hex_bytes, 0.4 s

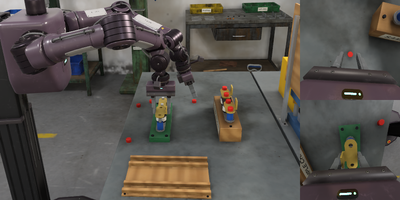R 22 593 1199, 0 100 0, -100 0 9, 45. L 183 634 1460, 34 94 1, 3 0 -100, 41. Base. Camera 684, -2 41 91, 100 4 0

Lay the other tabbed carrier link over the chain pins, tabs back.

8047F2841800800800AD0800800800800800800A15800800800
